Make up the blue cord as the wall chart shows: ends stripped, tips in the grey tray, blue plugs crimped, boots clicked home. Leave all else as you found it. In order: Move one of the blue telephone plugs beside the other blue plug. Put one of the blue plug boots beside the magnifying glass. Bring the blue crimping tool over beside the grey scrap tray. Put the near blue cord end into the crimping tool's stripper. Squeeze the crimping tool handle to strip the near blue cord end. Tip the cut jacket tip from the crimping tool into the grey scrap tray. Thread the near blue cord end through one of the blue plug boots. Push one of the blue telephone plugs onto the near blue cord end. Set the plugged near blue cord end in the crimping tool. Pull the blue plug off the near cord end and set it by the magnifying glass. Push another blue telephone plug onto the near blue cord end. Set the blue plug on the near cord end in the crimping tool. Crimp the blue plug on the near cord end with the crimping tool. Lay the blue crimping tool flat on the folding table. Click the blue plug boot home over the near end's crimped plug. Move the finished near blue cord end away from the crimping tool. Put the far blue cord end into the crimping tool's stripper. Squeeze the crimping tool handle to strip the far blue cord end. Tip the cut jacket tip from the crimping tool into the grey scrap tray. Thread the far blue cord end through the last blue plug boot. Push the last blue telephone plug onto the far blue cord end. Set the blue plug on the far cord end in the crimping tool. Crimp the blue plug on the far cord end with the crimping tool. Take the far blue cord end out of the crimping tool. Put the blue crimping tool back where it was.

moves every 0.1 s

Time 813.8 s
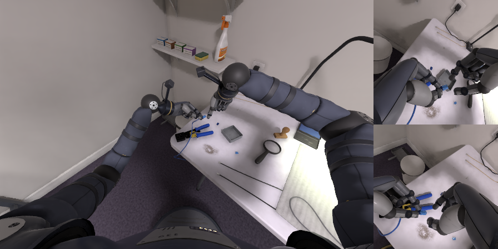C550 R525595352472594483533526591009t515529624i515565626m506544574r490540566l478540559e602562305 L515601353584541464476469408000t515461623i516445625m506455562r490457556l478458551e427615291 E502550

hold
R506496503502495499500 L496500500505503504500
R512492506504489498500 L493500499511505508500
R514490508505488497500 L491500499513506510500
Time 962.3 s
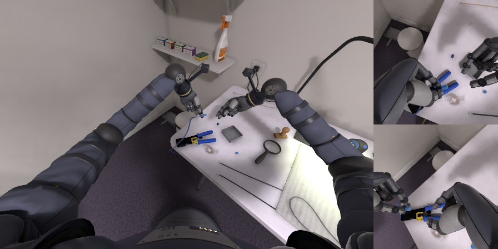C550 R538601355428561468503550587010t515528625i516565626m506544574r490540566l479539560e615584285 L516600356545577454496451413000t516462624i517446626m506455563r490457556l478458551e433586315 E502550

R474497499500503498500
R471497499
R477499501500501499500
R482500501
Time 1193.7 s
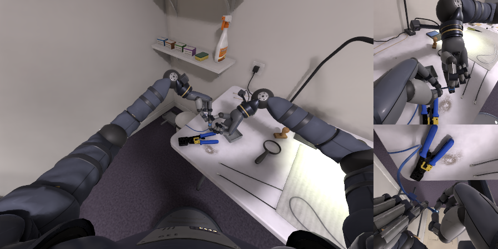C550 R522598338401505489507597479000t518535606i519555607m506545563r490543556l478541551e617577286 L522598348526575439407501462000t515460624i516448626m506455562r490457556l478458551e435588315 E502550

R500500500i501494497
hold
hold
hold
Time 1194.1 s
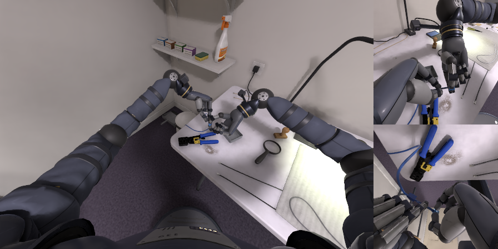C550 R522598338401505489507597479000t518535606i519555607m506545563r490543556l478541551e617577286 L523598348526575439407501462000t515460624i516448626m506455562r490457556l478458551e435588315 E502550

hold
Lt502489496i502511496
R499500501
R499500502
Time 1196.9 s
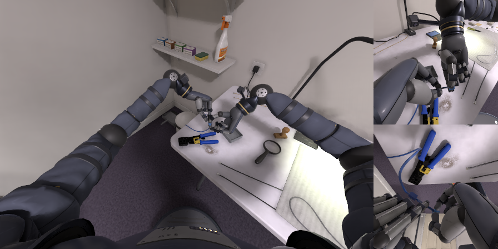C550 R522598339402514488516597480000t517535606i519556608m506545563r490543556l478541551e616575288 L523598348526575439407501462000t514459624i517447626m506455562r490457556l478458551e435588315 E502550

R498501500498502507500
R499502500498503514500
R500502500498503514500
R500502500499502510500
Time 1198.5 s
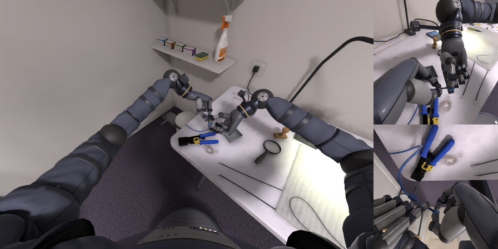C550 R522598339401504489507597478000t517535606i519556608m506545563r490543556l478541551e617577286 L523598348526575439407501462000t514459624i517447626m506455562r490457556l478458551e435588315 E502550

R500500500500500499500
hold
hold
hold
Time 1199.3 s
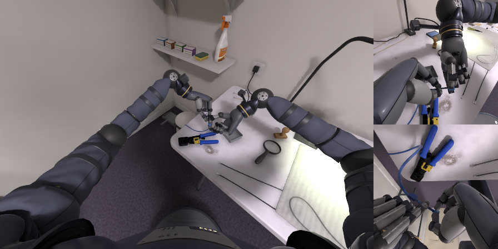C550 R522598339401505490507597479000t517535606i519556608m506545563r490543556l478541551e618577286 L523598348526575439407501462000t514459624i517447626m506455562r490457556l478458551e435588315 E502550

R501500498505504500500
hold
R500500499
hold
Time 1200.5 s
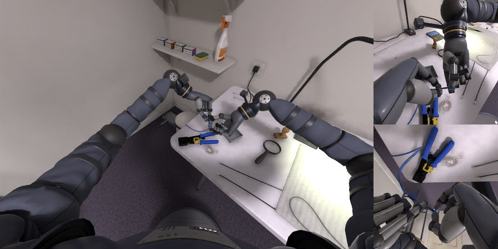C550 R522598338400506493507598483000t518535606i519555608m506545563r490543556l478541551e619576284 L523598348526575439407501462000t514459624i517447626m506455562r490457556l478458551e435588315 E502550

R500499501
hold
R500500501
hold
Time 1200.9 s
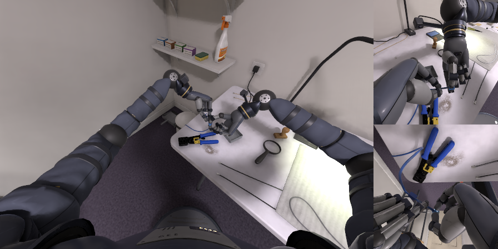C550 R522598339400506493507598483000t518535606i519555608m506545563r490543556l478541551e619576284 L523598348526575439407501462000t514459624i517447626m506455562r490457556l478458551e435588315 E502550

hold
hold
hold
hold
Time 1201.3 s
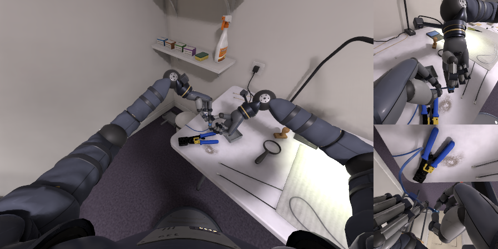C550 R522598339400506493507598483000t518535606i519555608m506545563r490543556l478541551e619576284 L522598348526575439407501462000t514459624i517447626m506455562r490457556l478458551e435588315 E502550

hold
hold
R500500501
hold
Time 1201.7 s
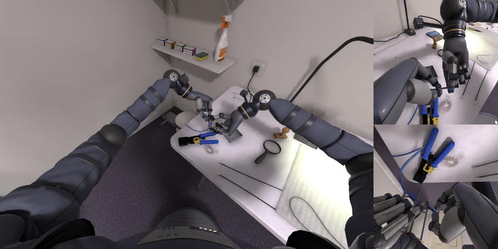C550 R522598339400506493507598483000t518535606i519556608m506545563r490543556l478541551e619576284 L523598348526575439407501462000t514459624i517447626m506455562r490457556l478458551e435588315 E502550

hold
R499500501
hold
R500500501
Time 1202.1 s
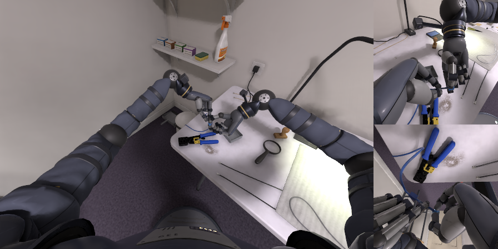C550 R522598339400506493507598483000t517535606i519556608m506545563r490543556l478541551e619577284 L522598348526575439407501462000t514459624i517447626m506455562r490457556l478458551e435588315 E502550

R500500501
hold
hold
hold
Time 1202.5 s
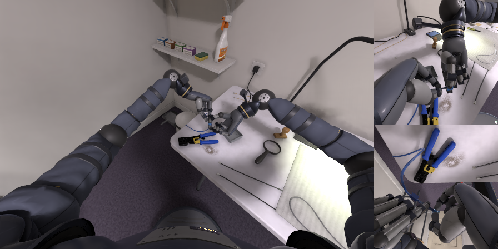C550 R522598339400506493507598483000t518535606i519555608m506545563r490543556l478541551e619577285 L523598348526575439407501462000t514459624i517447626m506455562r490457556l478458551e435588315 E502550

hold
hold
R500500500
Rt502507497i502492495
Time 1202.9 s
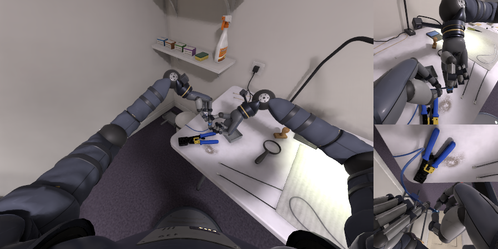C550 R522598339400506493507598483000t518535606i519555608m506545563r490543556l478541551e619577285 L523598348526575439407501462000t515459624i517447626m506455562r490457556l478458551e435588315 E502550

R500500501t502508497
hold
R500500501t501508497i501491495
R500500501
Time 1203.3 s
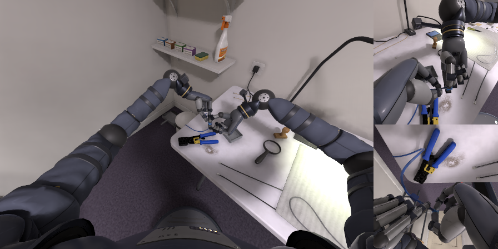C550 R522598340400506493507598483000t518536606i520555608m506545563r490543556l478541551e618577285 L523598348526575439407501462000t514459624i517447626m506455562r490457556l478458551e435588315 E502550

R500500502
hold
hold
hold
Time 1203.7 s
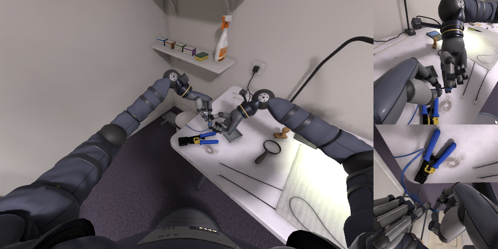C550 R522598340400506493507598483000t518536606i520555608m506545563r490543556l478541551e618577285 L522598348526575439407501462000t514459624i517447626m506455562r490457556l478458551e435588315 E502550

R499500501
hold
Lt504490497i502512496
R500500501
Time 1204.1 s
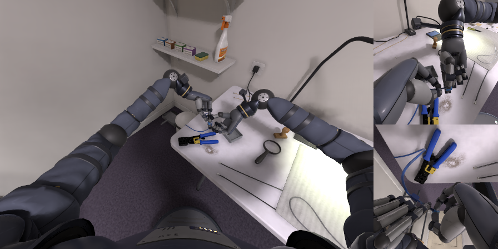C550 R521599340400506493507598483000t518536606i520555608m506545563r490543556l478541551e618577285 L522598348526575439407501462000t514459624i517447626m506455562r490457556l478458551e435588315 E502550

hold
hold
hold
hold
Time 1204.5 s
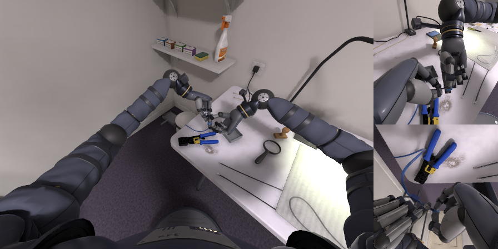C550 R521599340400506493507598483000t518536606i520555608m506545563r490543556l478541551e618577285 L522598348526575439407501462000t514460624i517448626m506455562r490457556l478458551e435588315 E502550

hold
hold
hold
hold
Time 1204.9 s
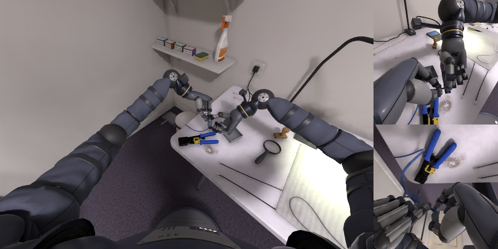C550 R521599340400506493507598483000t518536607i520555608m506545563r490543556l478541551e618577285 L522598348526575439407501462000t514460624i517448626m506455562r490457556l478458551e435588315 E502550

hold
hold
hold
hold
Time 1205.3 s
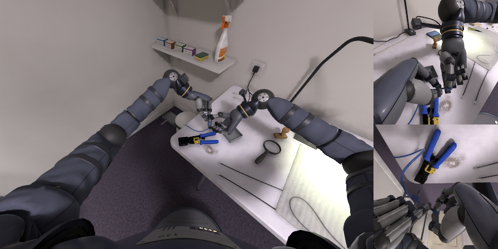C550 R521599340400506493507598483000t518536607i520555608m506545563r490543556l478541551e618577285 L522598348526575439407501462000t514460624i517448626m506455562r490457556l478458551e435588315 E502550

hold
hold
hold
hold
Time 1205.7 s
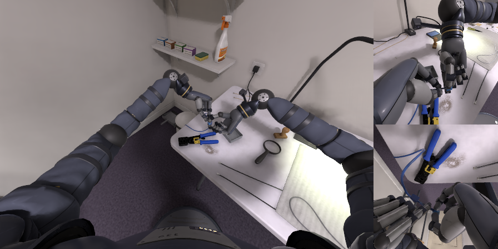C550 R521599340400506493507598483000t518536607i520555608m506545563r490543556l478541551e618577285 L522598348526575439407501462000t514460624i517448626m506455562r490457556l478458551e435588315 E502550

hold
hold
hold
hold
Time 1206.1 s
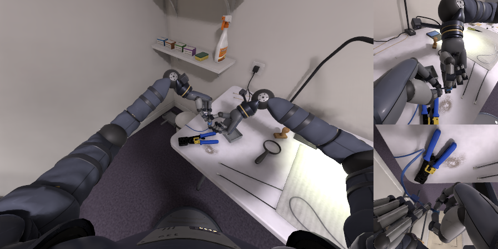C550 R521599340400506493507598483000t518536607i520555608m506545563r490543556l478541551e618577285 L522598348526575439407501462000t514460624i517448626m506455562r490457556l478458551e435588315 E502550

hold
hold
hold
hold
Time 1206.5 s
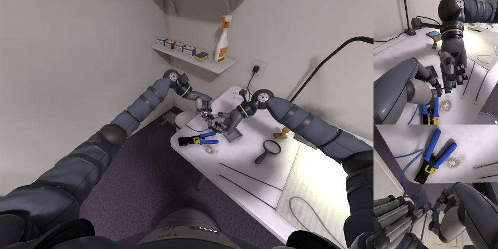C550 R521599340400506493507598483000t518536607i520555608m506545563r490543556l478541551e618577285 L522598348526575439407501462000t514460624i517448626m506455562r490457556l478458551e435588315 E502550

hold
hold
R500500500 Lt505489496
R500500499
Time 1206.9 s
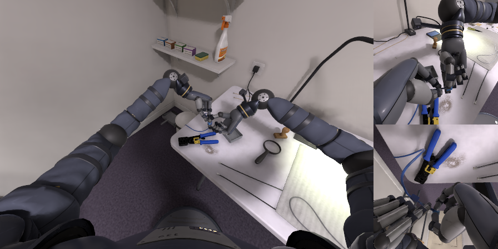C550 R521599340400506493507598483000t518536607i520555608m506545563r490543556l478541551e618577285 L522598348526575439407501462000t515460624i517448626m506455562r490457556l478458551e435588315 E502550

hold
Rt503508496i501492495
hold
hold
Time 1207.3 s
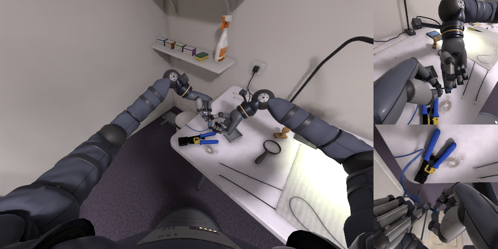C550 R521599340400506493507598483000t518535607i520555607m506545563r490543556l478541551e618577285 L522598348526575439407501462000t515460624i517448626m506455562r490457556l478458551e435588315 E502550

hold
Rt501505498i500495498
Rt500501500i500499500
Rt500499500i500501500
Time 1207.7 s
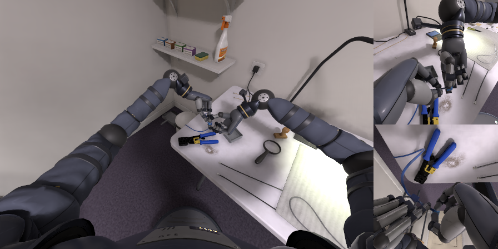C550 R521599340400506493507598483000t518535607i519555608m506545563r490543556l478541551e618577285 L522598348526575439407501462000t515460624i517448626m506455562r490457556l478458551e435588315 E502550

Rt500498500i500502499
Rt500496500i500503499
Rt500494501i500507500m500499502r500499501l500499501
Ri499507500m500499505r500499502l501499504
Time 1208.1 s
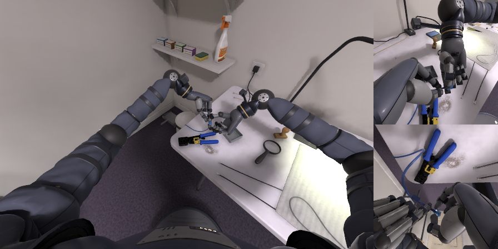C550 R521599340400506493507598483007t518530607i519560607m506545563r490543556l478541551e618577285 L523598348526575439407501462000t516460624i517448626m506455562r490457556l478458551e435588315 E502550

Rt500499499m500500506r500498506l500499503
Rt499501499m500500506r500499504l501499505
Rm500500506r500497504 Lt502489496
Rm500499505r500498503l501499504
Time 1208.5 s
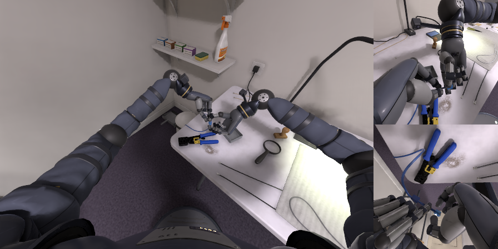C550 R521599340400506493507598483010t517529607i518564607m506544571r490541562l479539557e618577285 L523598348526575439407501462000t516460624i517448626m506455562r490457556l478458551e435588315 E502550

Rr500499503l500500502
Rl500500502
Rr500500502
R501499497r500501501
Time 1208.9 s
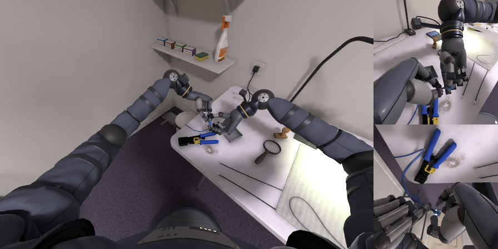C550 R521599340400506493507598483009t517529607i518564607m506543574r490539565l479539560e618577285 L523598348526575439407501462000t516460624i517448626m506455562r490457556l478458551e435588315 E502550

R503498493r500501501
R505497488
R508497484
R507497486
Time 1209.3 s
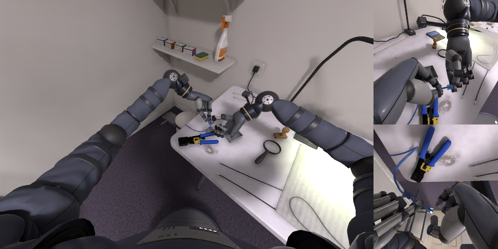C550 R524598335400506493507598483009t517529607i518564607m506543574r490540566l479539560e621576281 L523598348526575439407501462000t516460624i517448626m506455562r490457556l478458551e435588315 E502550

R503498492
hold
hold
hold
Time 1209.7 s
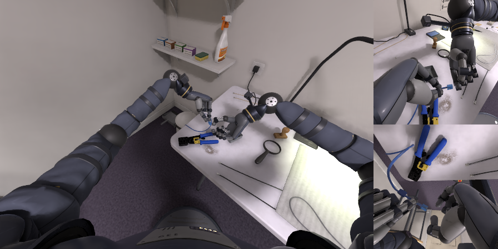C550 R524597333400506493507598483009t517529607i518564607m506543574r490540566l479539560e623575280 L523598348526575439407501462000t516460624i517448626m506455562r490457556l478458551e435588315 E502550

hold
Lt501488496
hold
hold
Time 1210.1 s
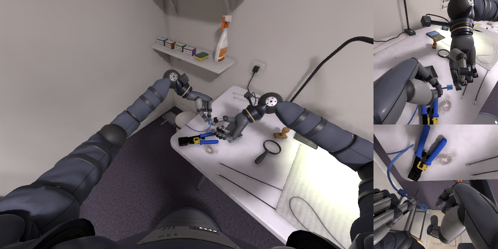C550 R524597334400506493507598483009t517529607i518564607m506543574r490540566l479539560e623575280 L523598348526575439407501462000t515460624i517448626m506455562r490457556l478458551e435588315 E502550

hold
hold
hold
hold
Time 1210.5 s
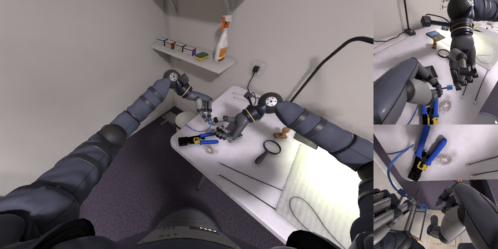C550 R524597334400506493507598483009t517529607i518564607m506543574r490540566l479539560e623575280 L523598348526575439407501462000t515460624i517448626m506455562r490457556l478458551e435588315 E502550

hold
hold
R503498500507496500500 L494498502505500501500
R505496501514492500500 L489496503510500502500
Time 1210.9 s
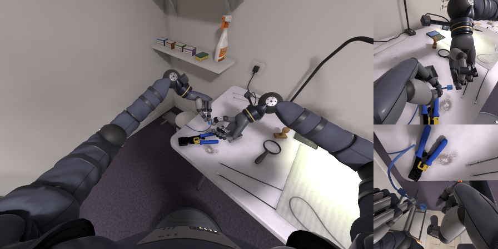C550 R525597333401506491507599487009t517529607i518564607m506543574r490540566l479539560e623575279 L522598348525577441407501462000t515460624i517448626m506455562r490457556l478458551e434587315 E502550

R506496501516490500500 L487496504512500502500
R505496501516490499500 L486497504511500501500
R506496502516490499500 L486497504511500501500
R505497504516490499500 L487497504511500502500
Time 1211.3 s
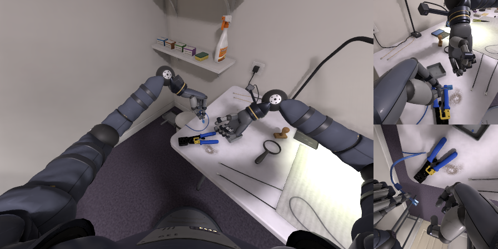C550 R528595334403510478508599513009t517529607i518564607m506543574r490540566l479539560e623575279 L516597350524586455407506463000t515460624i517448626m506455562r490457556l478458551e428587314 E502550

R505498505515490500500 L487497504511500502500
R504498505515490499500 L487497503511500502500
R503499506516490499500 L486498503512500501500
R502500507516489499500 L486499503512500501500
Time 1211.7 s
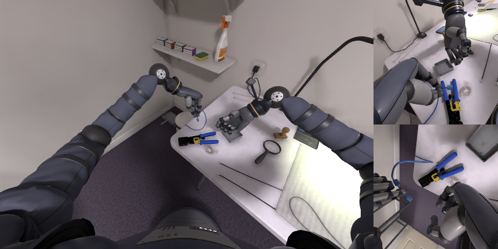C550 R530595336407518467505593537009t517529607i518564607m506543574r490540566l479539560e623575279 L510596353521593471407510464000t515460624i517448626m506455562r490457556l478458551e421586313 E502550

R502501507515489498500 L486500503511500502500e483497496
R502500507515490498500 L486500503511501502500
R501500507515490498500 L486500503511501502500
R500501507515489498500e497498505 L487500502511500501500
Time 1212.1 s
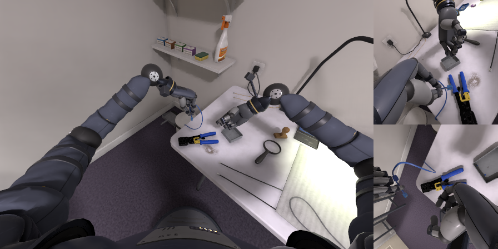C550 R531596338414529457500582557009t517529607i518564607m506543574r490540566l479539560e621575281 L504596355518598487407513467000t515460624i517448626m506455562r490457556l478458551e415585311 E502550

R500501507515489498500 L486501502511500501500
R500501506515489498500 L486502501511500502500
R499502506515489498500 L486503501511500502500
R499501506515489497500 L486503501511500501500
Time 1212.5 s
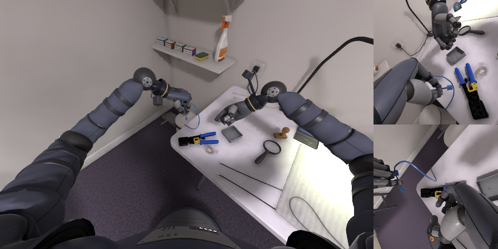C550 R531597341423542451490567574009t517529607i518564607m506543574r490540566l479539560e620576284 L498597356516599504406517469000t515460624i517448626m506455562r490457556l478458551e408586307 E502550

R499501506515490497500 L486504501511500501500
R499501506515490497500 L486504500511500502500
R499502506514489497500 L487506499512500502500
R499502506514489497500 L488507498512500501500
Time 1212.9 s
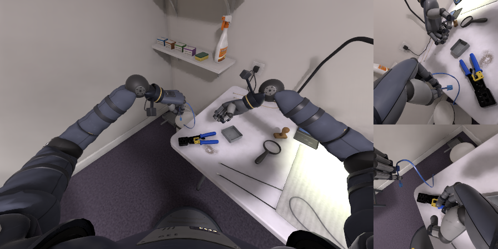C550 R531598344434557451480550584009t517529607i518564607m506543574r490540566l479539560e618576286 L491599357514597521406520472000t515460624i517448626m506455562r490457556l478458551e401588302 E502550

R498501506515489496500 L488508498511500501500
R498501505515489496500 L488509497511500502500
R498502505514489496500 L490511496511500502500
R498502505514489496500 L492512494511500502500
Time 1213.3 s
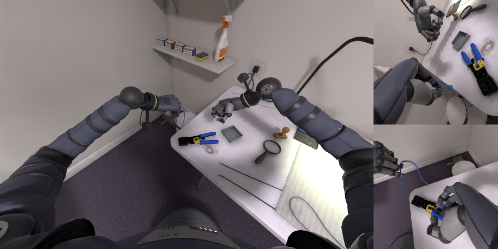C550 R531600347446571454468532589009t517529607i518564607m506543574r490540566l479539560e617576287 L486603356512592538405522476000t515460624i517448626m506455562r490457556l478458551e395590295 E502550

R498502505515489495500 L494513493511500501500
R498502504515489495500 L496513493512500501500
R498502504514488495500 L498513492512500502500
R498502505514489495500 L500514491511500502500
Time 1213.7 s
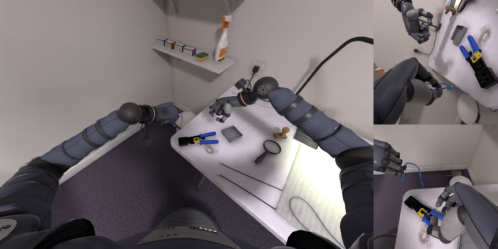C550 R530601349459583463454516587009t517529607i518564607m506543574r490540566l479539560e615577289 L484608354509584553405523480000t515460624i517448626m506455562r490457556l478458551e390594287 E502550

R498502505514489495500 L502514490511500501500
R498502504514489495500 L504513490511500501500
R498502504514489495500e500497502 L505512490511500502500
R499503504514489494500 L506512490512500502500
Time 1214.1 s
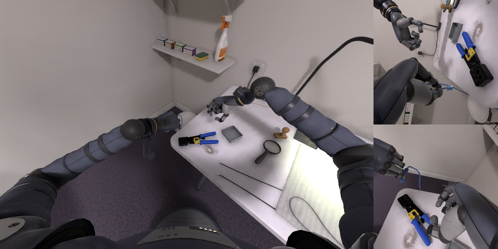C550 R530602352471593476440502580009t517529607i518564607m506543574r490540566l479539560e615576290 L486613350508574566404524484000t515460624i517448626m506455562r490457556l478458551e390600280 E502550

R499503504514489494500 L507512491512500502500
R498503504513489494500 L507511491511500502500
R498503504513489494500 L508511490511500501500
R497503504514489493500 L508511490512500501500
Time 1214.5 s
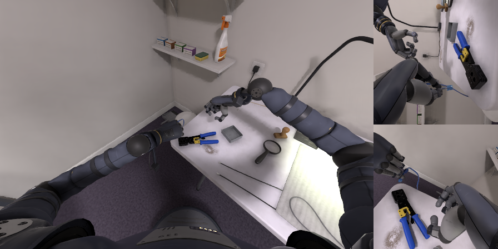C550 R530603354483598492427493568009t517529607i518564607m506543574r490540566l479539560e614576290 L489618346506562578404525488000t515460624i517448626m506455562r490457556l478458551e393608272 E502550

R497504503514489493500 L509510491512500502500
R498503503514489493500 L509510492511500502500
R498503504513490493500 L505511495
R498504504513490493500 L501510498502500500500
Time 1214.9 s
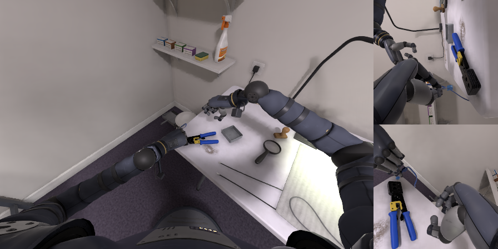C550 R529605357493599511416489553009t517529607i518564607m506543574r490540566l479539560e613576291 L492622344505550586403524491000t515460624i517448626m506455562r490457556l478458551e397615264 E502550

R498504504513489493500 L500509500
R498504503513489492500 L500507500
R498504503514490492500 L500504500
R498504503513491493500
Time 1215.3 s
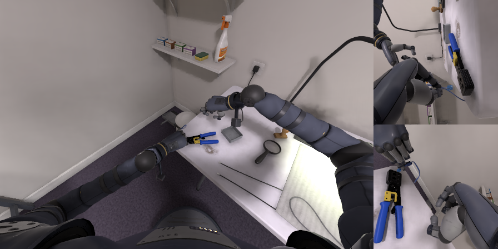C550 R529607359502595530408490537009t517529607i518564607m506543574r490540566l479539560e613577291 L492625343505550587403524492000t515460624i517448626m506455562r490457556l478458551e397616262 E502550

R499503502508494495500
hold
hold
hold
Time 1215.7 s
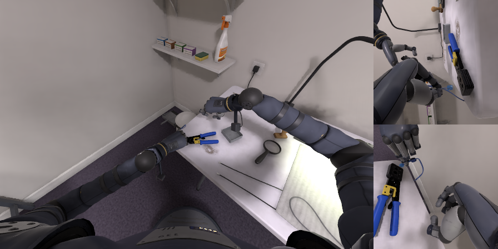C550 R528607360504593537405492531009t517529607i518564607m506543574r490540566l479539560e613577291 L492625344505550587403524492000t515460624i517448626m506455562r490457556l478458551e397616262 E502550

hold
hold
hold
hold
